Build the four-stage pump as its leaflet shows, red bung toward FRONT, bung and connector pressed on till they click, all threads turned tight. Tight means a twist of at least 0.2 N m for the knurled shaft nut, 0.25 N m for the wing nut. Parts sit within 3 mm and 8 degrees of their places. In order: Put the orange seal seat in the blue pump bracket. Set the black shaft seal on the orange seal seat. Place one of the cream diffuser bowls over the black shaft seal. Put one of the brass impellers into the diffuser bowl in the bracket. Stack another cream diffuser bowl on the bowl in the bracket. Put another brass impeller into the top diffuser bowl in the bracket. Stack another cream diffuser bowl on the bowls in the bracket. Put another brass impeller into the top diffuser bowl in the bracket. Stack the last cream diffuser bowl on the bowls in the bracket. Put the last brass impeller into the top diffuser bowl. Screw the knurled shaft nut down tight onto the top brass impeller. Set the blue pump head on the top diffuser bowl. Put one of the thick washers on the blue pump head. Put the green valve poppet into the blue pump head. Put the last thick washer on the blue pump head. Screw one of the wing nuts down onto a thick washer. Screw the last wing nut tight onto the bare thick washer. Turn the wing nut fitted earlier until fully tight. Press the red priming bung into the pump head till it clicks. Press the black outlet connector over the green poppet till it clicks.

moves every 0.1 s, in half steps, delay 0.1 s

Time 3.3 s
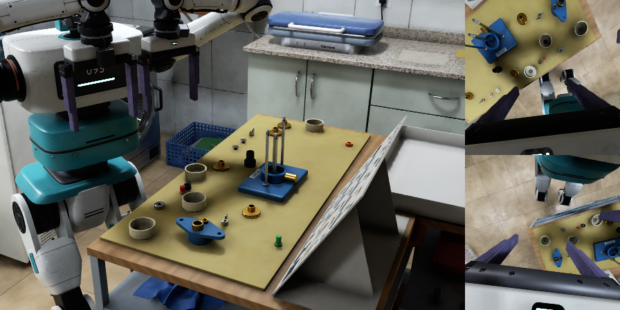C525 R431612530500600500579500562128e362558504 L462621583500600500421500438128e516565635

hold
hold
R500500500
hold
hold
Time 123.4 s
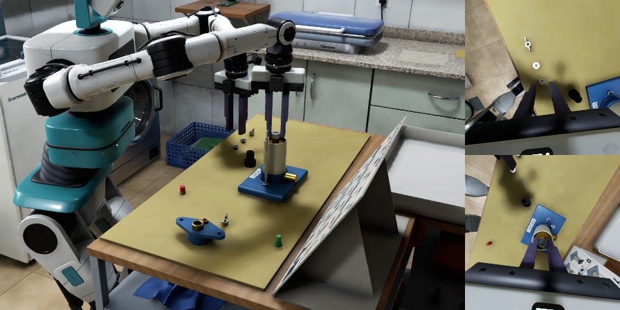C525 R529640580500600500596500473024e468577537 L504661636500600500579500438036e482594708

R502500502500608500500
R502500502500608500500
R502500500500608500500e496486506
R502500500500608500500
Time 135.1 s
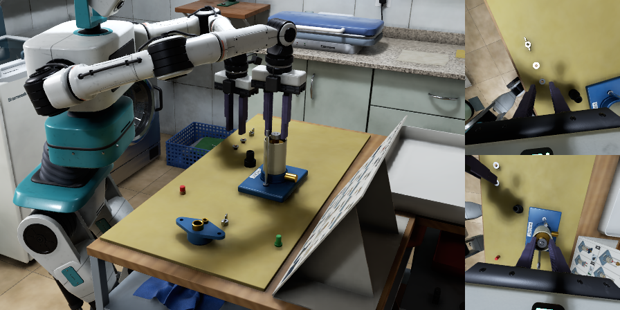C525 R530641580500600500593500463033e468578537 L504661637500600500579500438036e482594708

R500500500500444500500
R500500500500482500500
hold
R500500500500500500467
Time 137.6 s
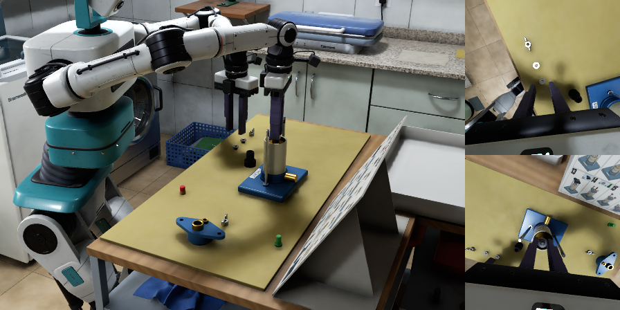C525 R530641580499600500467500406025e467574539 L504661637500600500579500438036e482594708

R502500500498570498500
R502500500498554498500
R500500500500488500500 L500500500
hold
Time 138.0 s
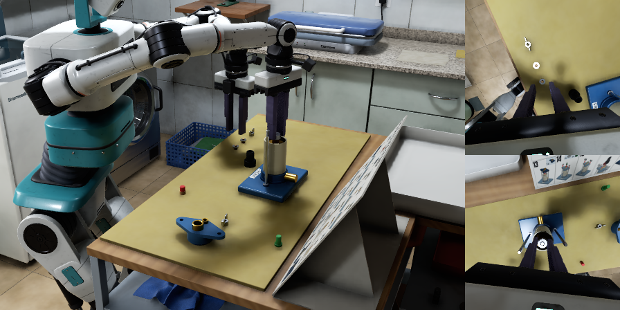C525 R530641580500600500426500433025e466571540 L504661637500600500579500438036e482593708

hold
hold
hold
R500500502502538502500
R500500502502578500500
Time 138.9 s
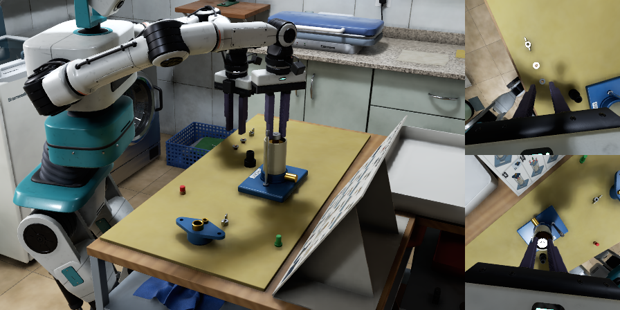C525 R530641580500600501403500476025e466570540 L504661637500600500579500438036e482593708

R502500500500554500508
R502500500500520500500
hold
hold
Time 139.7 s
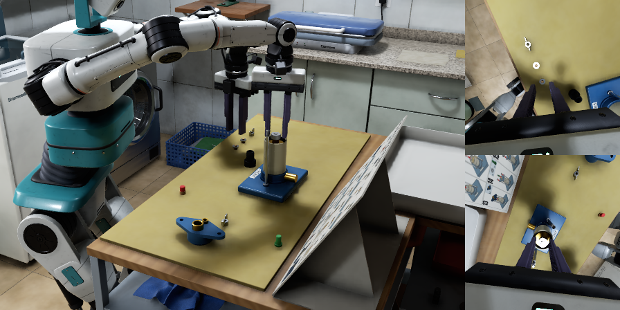C525 R530640580500600501402500519033e465569541 L504661637500600500579500438036e482593708

R500432498
R496426494500498500540
R482446478500486500540
R471470457500474500540e473470455
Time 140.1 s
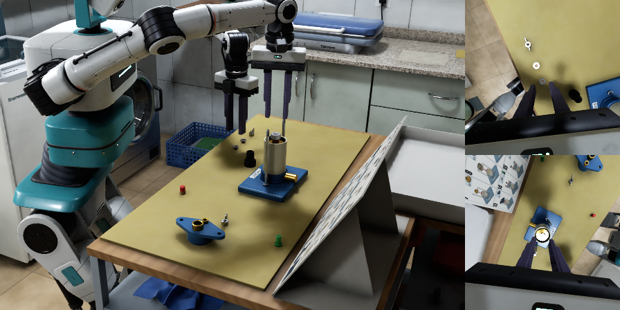C525 R529625579501600501401500517033e463564543 L504661637500600500579500438036e482593708

R455486435500468500540
R446496419500466500540
R440500413500466502523
R440506413500466502500
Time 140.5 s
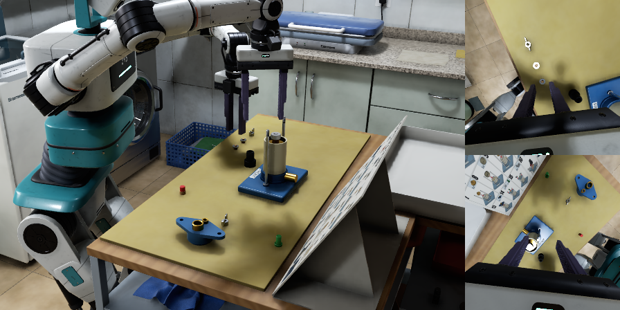C525 R518623563501600501400501492082e455558527 L504661637500600500579500438036e482593708

R442520417500466502500
R446538421498466502500
R447552423498466502500
R449558427500466502500
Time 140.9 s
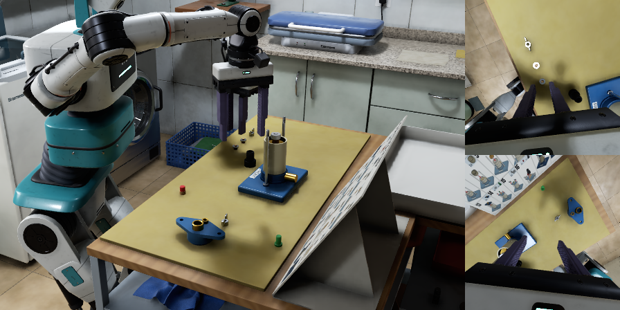C525 R506629545500600501406501466082e443560507 L504661637500600500579500438036e482593708

R449560427500468502500e449534437
R449560427500468500500e447536443
R451558429500466500500
R451560429498466502500e445556447
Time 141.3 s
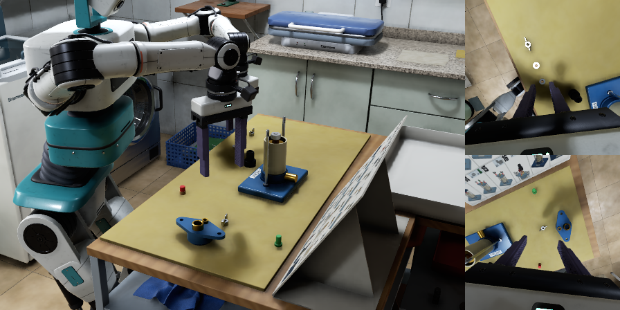C525 R496641531500600501416501445082e431569492 L504661637500600500579500438036e482593708

R451560431498466502500e447566451
R457558439500466500500e447556461
R473550459500468500500
R486540480498470500500
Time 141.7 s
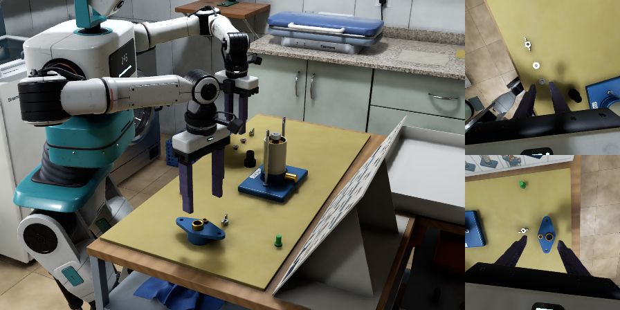C525 R484656515500600501436501423082e418582481 L504661636500600500579500438036e482593708

R494522492498480502500
R498506498
R500500500500500500500
hold
R502502500
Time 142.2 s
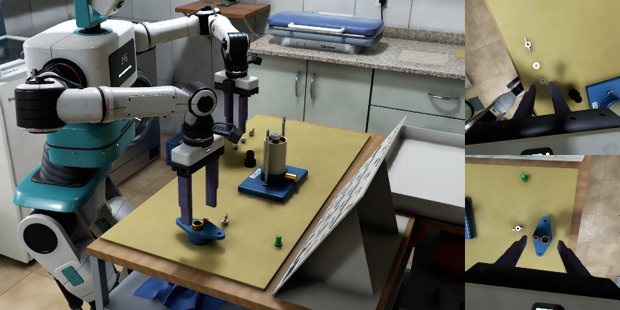C525 R483660513499600500446500416082e417584480 L504661637500600500579500438036e482593708

R502516500
R502532500500502498500e502522496
R500544500
R500550500
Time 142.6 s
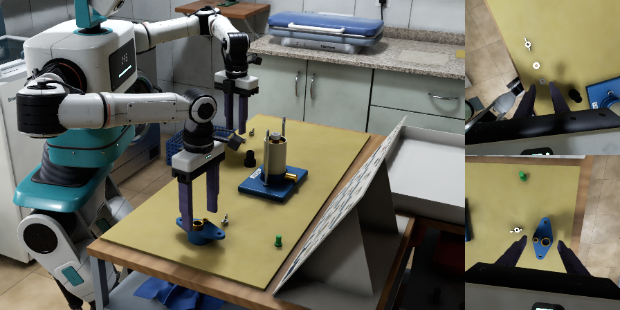C525 R483665513500600500445500416082e417587479 L504661637500600500579500438036e482593708

R500542500
R500530500
R500516500
R500508500500500500460
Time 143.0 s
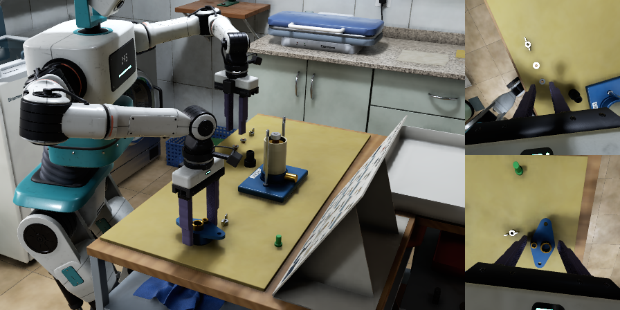C525 R483673513500600500445500416082e418590479 L504661637500600500579500438036e482593708

R500504500500500500460
R500502500500500500460
R500500500500500500460
R500500500500500500460
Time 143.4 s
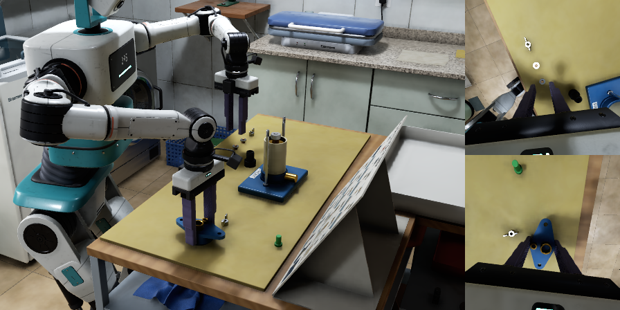C525 R483674513500600500445500416060e418590479 L504661637500600500579500438036e482593708

R500498500500500500490
R500498500500500500490
R502498500500500498490
R502496502
R506478508
R512458518500496500500
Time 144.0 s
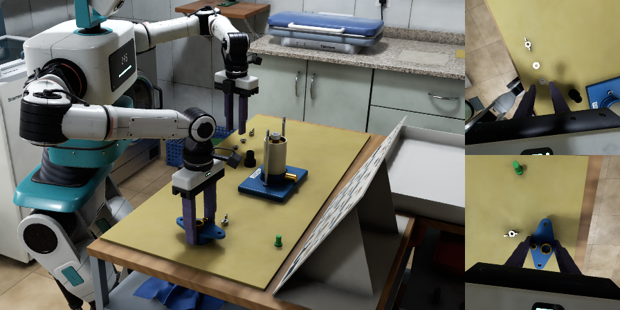C525 R484673513501600500445501416060e418590479 L504661637500600500579500438036e482593708

R523440532500478502500
R533430547500460502500
R541432559500454500500e553458533
R543436565500454500500
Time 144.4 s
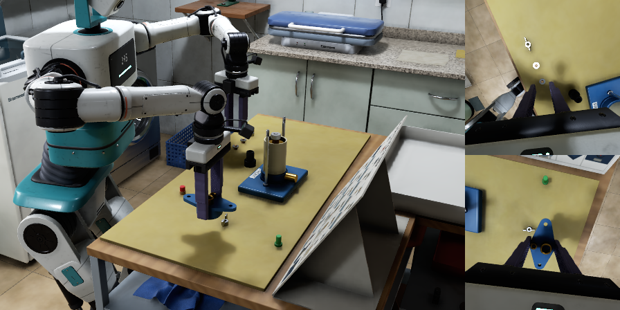C525 R490659522500600500464500407060e424585482 L504661637500600500579500438036e482593708

R545436567500454500500
R547438567500454498500
R547440567500454498500
R545438567500454500500
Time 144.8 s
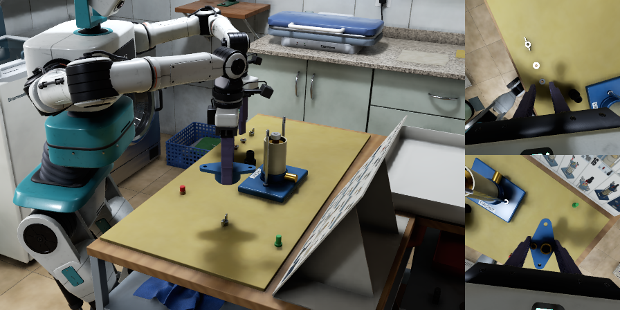C525 R500645537500600500499500400060e437577492 L504661637500600500579500438036e482593708

R545438567500454500500
R547440567500452498500
R549444569500452498500
R551450571502454500500e547478577
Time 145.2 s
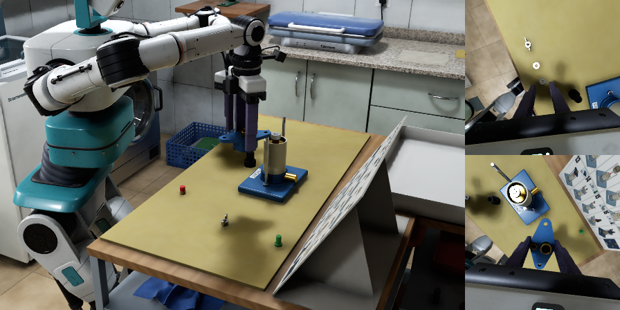C525 R509633550500600500531500405060e449571505 L504661637500600500579500438036e482593708

R553462575500454500500
R554474579500454498500
R555488577500454498500
R551498571500454498500
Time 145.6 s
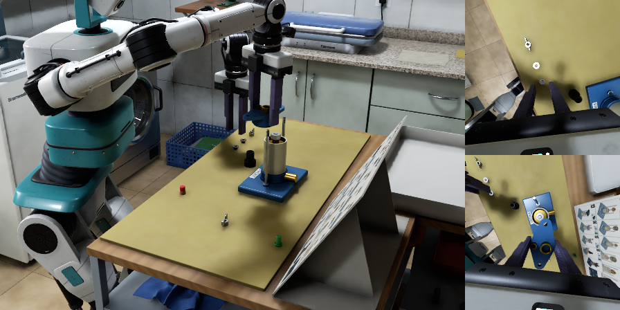C525 R522624569499600500567501425060e460569524 L504661637500600500579500438036e482593708

R539504555500454498500
R525506534500456498500
R514504516500474498500
hold
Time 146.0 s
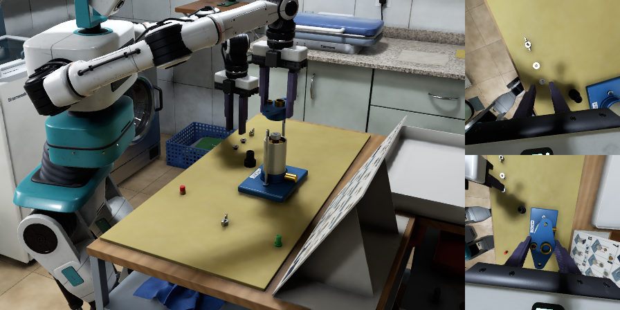C525 R529625579499600500586501449060e467572541 L504661637500600500579500438036e482593708

hold
hold
hold
R498516500 L500514500
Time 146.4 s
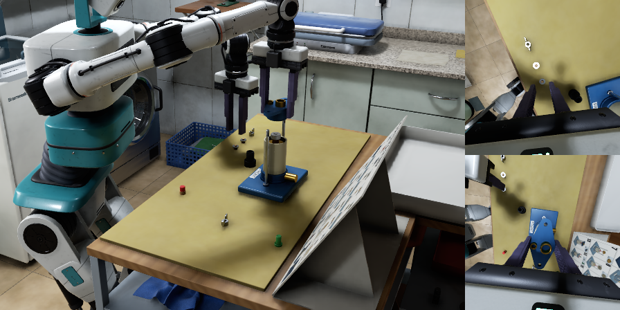C525 R530626580500600500588500452060e467572541 L504661637500600500579500438036e482593708

R498534498502498500500 L500530502
R498538498 L500540502
R498532500 L500542502
R498524500 L500534502
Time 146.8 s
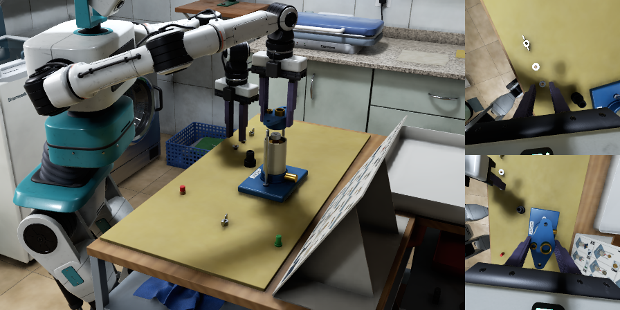C525 R529632580500600501588501453060e467575538 L504668637500600500579500438036e482596708

R500516500 L500524500
R500516500 L500516500
R500518500 L500510500500500500464
R498522500
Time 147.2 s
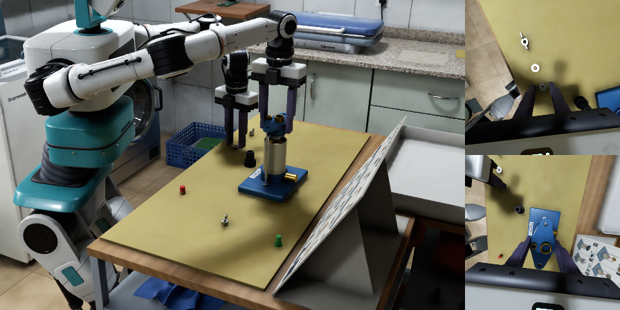C525 R529637580500600501588501453060e468577537 L504673637500600500579500438036e482599708

R500522500
R500518500
R500514498
hold
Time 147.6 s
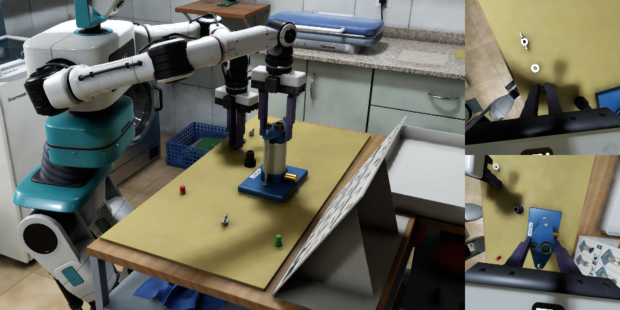C525 R529641580500600501588501453060e468579536 L504673637500600500579500438018e482599708

hold
hold
R500500500498500500510
R500500500498500500508
R498500500500500500500
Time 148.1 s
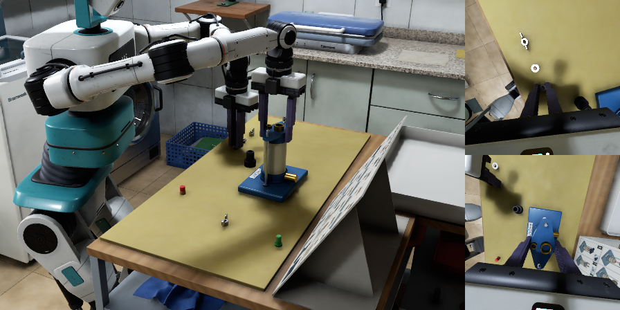C525 R530642580500600500588500453060e469579536 L504673637500600500579500438017e482599708

hold
R500488500 L502488498
R500468500 L504468496
R500446500 L512446490500498500500
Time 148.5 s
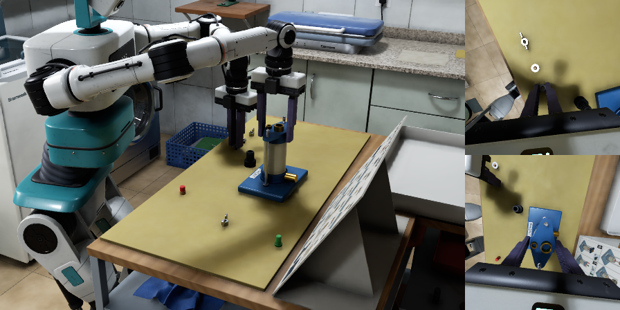C525 R529641580500600500588500453068e468579536 L504672637500600500579500438017e482599708

R500426496 L524428480500494500500
R502428484500504500500 L539420471500490500500
R505448468500508500500 L549424463500488500500
R511470444500514500460 L557428459500486500500e517462440
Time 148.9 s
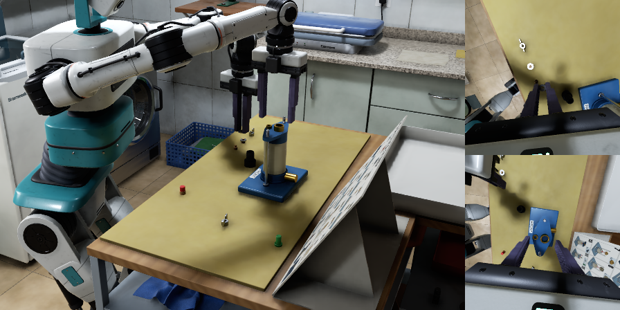C525 R530627578500600500588500452068e467573539 L510658633500600500581500442017e484592703

R516486420500520500500 L559432457500486500500e515462434
R516504406500522500500 L559432455500486498500e511464430
R516518406500520500500 L559430455500486498500
R516532412498520500500 L557434457500486498500
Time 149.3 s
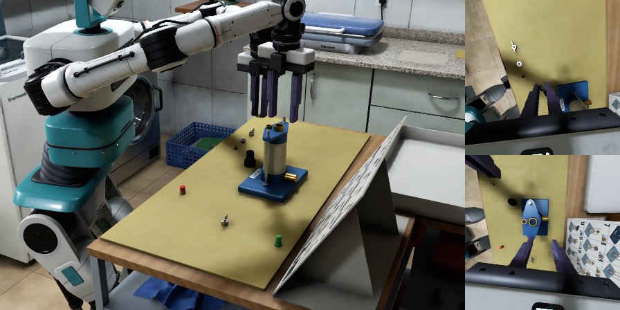C525 R532623565500600501581500442048e465572532 L521644625499600500587501450017e487584688

R514550420498522500500 L557440459500486498500
R511564426500522500500 L551452465500486496500
R513568428500522500500 L539470473500486496500
R513566434500522500500 L524484484500488498500
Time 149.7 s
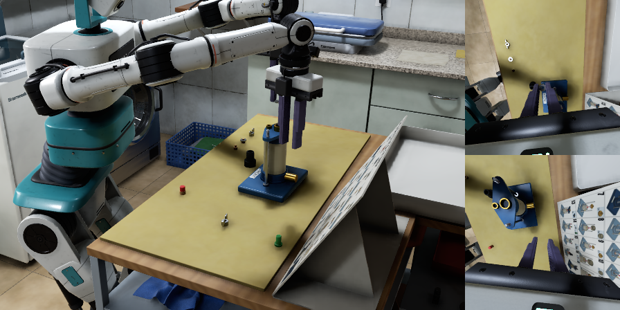C525 R535632546500600501571500429028e464578523 L533629615499600500591501460017e488578670

R511564440500522500500e496526478
R509556452498520500500
R505542468498520500500
R502526484500516498500
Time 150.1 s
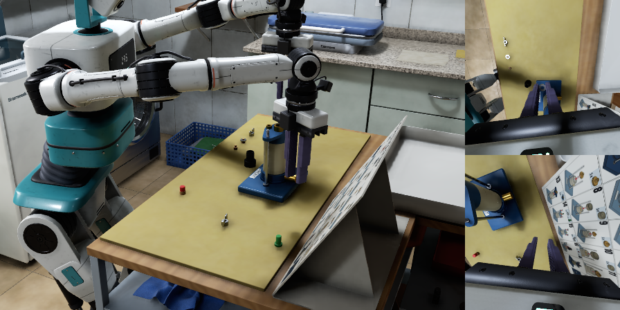C525 R538647531500600501558501418028e464584519 L537626612500600500594500466017e487577665

R502512494
R502502500500502500500
R500498502
hold
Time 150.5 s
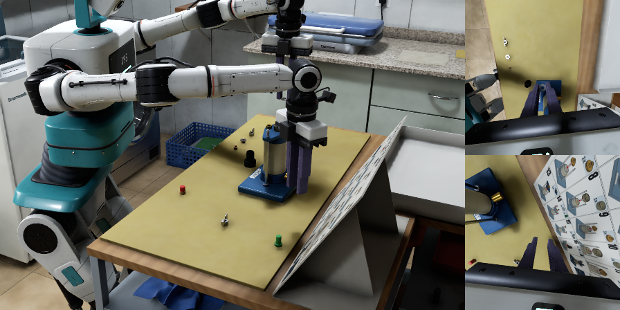C525 R538651528500600501550501413028e464586518 L537626612500600500594500466017e487578665

B500500495
B500500481
R500500498 L500500498 B500500465
R498500494 B500500456
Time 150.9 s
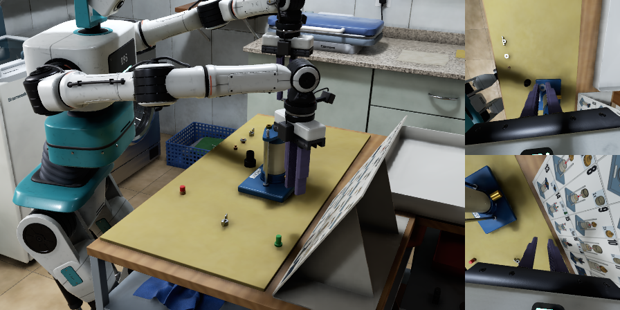C525 R536651525500600500548500412028e461586516 L537626609500600499593500463017e488578662

R498500496 B500500459
B500500472
R502500504
R502500504
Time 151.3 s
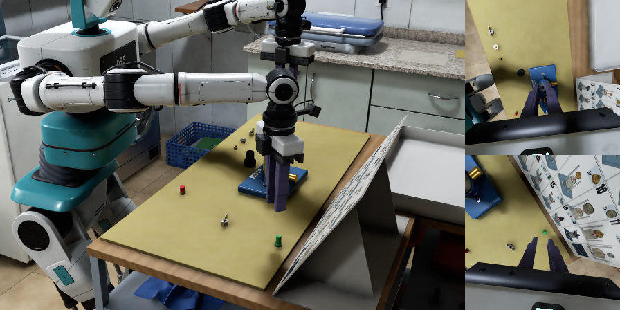C525 R525651509500600501538501407028e449586508 L536626592500600500588500453017e493578650

R502500504 L502500502
hold
hold
hold
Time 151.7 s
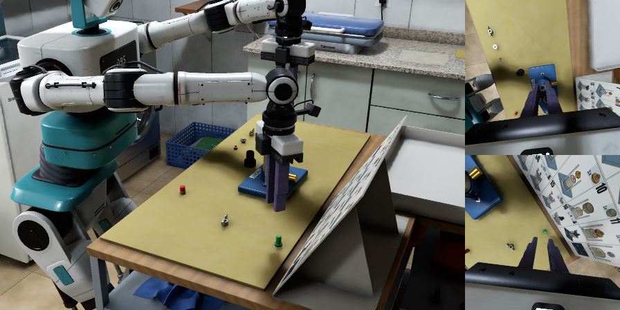C525 R525651509500600501537501407028e449586509 L536626592500600500588500453017e493578651

R500500500
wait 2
L500512500
L500526500
L500526500
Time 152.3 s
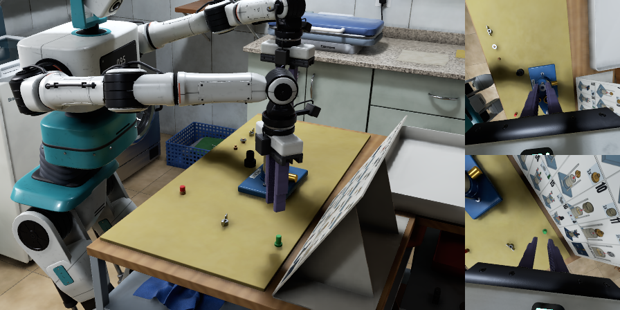C525 R524651508500600501537501407028e449586509 L536628591500600500588500453017e493578651

L500518500
L500516500
L500518500
L500518498
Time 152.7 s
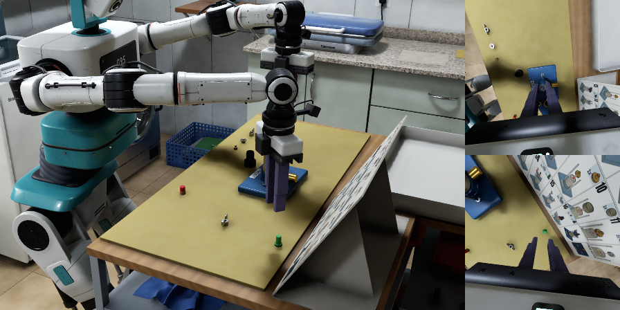C525 R524651508500600501537501407028e449586509 L536632592500600500588500453017e494580652

L500514500
L500508500
hold
hold
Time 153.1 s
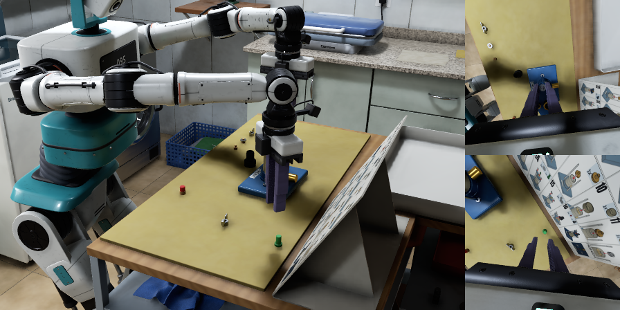C525 R524651508500600501537501407028e449586509 L536635592500600500588500453017e495582653

L500500500500500500510
L500500498500500500509
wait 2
R502504500 L500496500
R506522498 L500476502
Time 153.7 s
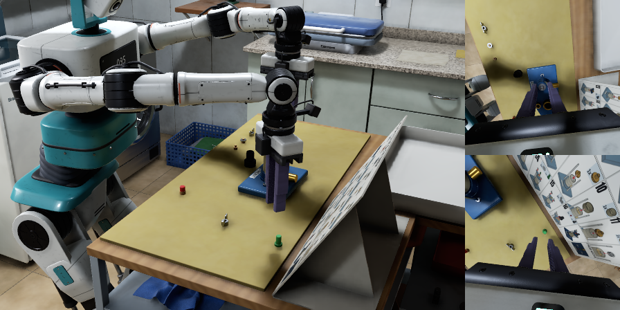C525 R525651508500600501537501407028e449586509 L536635591500600500588500453027e495582653

R512540496 L498456504
R510546494498498500500 L492448514
R508538496 L483452530500502500510
R504522498 L471470555500504500500
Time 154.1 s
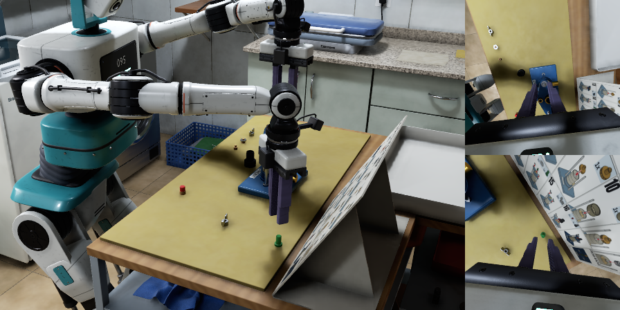C525 R527660508500600500538500407028e451590510 L534626594500600500588500452026e494578653

L461494575500506500500
L458524579500506500500
L461552573502504502500
L465572563502504504500
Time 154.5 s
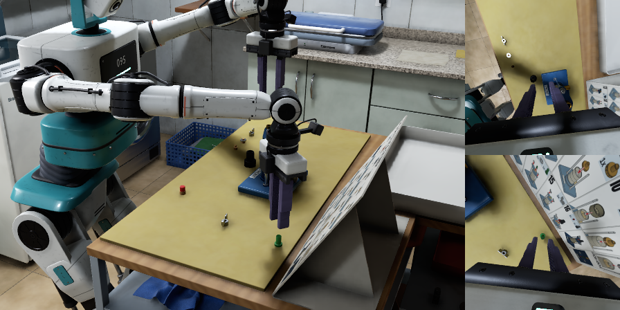C525 R527661508500600500538500407028e452592511 L526627609501600499586499449036e495577673

L467582559500506502500
L469584557500506502500
L469582555500506502500
L473578549500506502500e485534558
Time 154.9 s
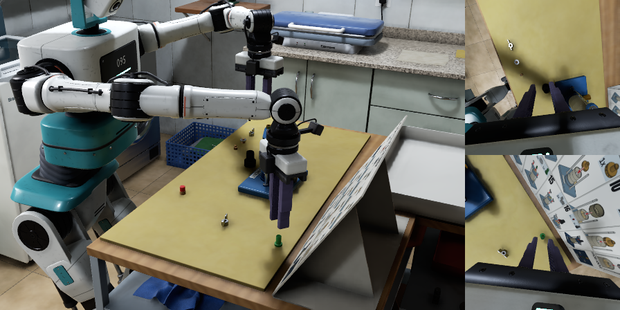C525 R527661508500600500538500407028e452592511 L519645623501600500584499445036e494587691

L475574546502504502500e485526546
L481558534502504502500
L490540520500506500500
L494522508
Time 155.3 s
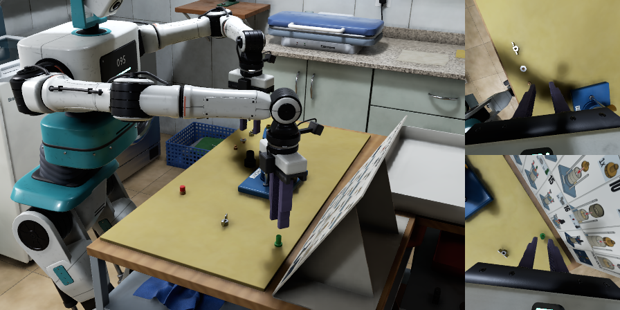C525 R527661508500600500538500407028e452592510 L515658631500600500582500443036e491593702

hold
L500500500
hold
R500502500
R500512500
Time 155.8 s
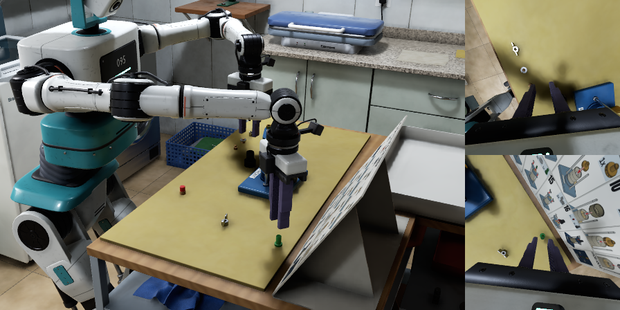C525 R527661507500600500538500407028e452592510 L514661632500600500581500441036e491594703

R502524500
R502532500
R500534500
R500528500
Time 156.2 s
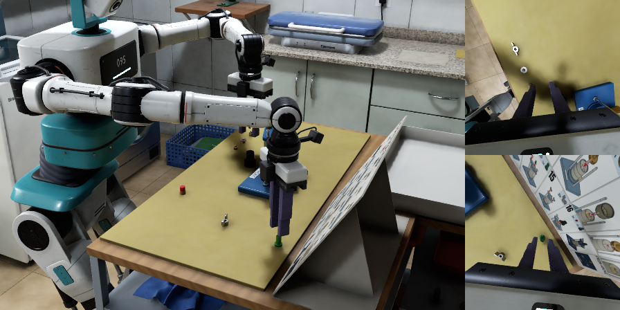C525 R527667508500600500538500407028e452594511 L514661632500600500581500441036e491594703

R500520500
R500514502
R500510500
hold
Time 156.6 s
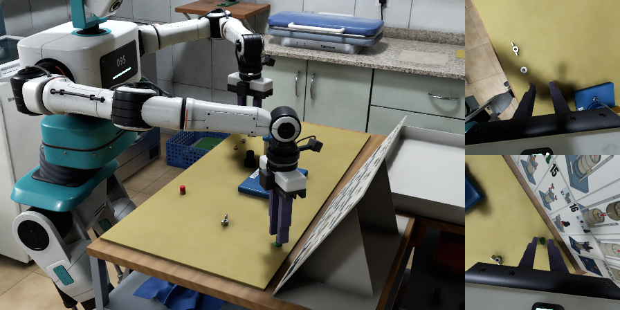C525 R527671508500600500538500407028e452596510 L514661632500600500581500441036e491594703

hold
R500498500500500500472
hold
hold
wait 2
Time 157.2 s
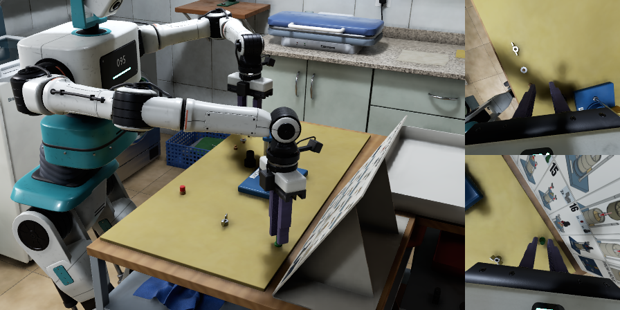C525 R527671507500600500538500407026e452597510 L514661632500600500581500441036e491594703

hold
R500498502
R500482508500498500500
R500462518500494500500
R499444534500488500500
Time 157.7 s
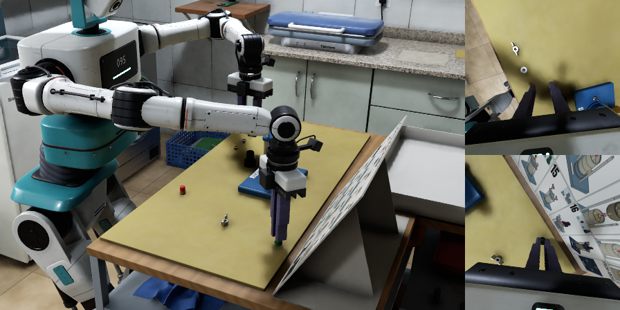C525 R527670508500600500538500408011e452596510 L514661632500600500581500441036e491594703

R497434550502484500500
R497432562502482500500
R497434570500480502500
R497438574500480502500
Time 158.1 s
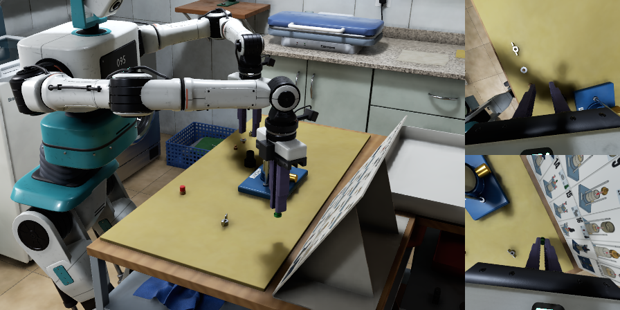C525 R527656519501600500549500413011e452588511 L514661632500600500581500441036e491594703

R497438574500480500500
R497438572500480500500
R497438572500480502500
R497440574502480502500
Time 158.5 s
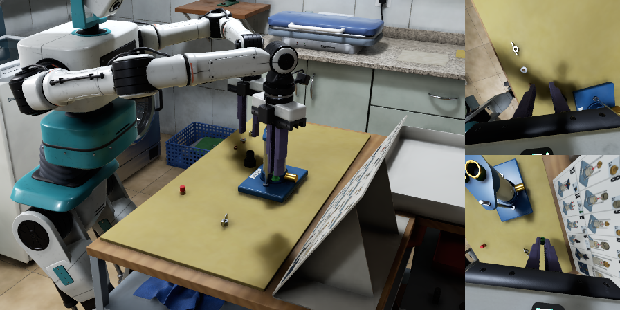C525 R526642535501600499562499421011e453581517 L514661632500600500581500441036e491594703

R497440572500482500500
R497444570500482500500
R497452566500480500500
R497468552500480500500
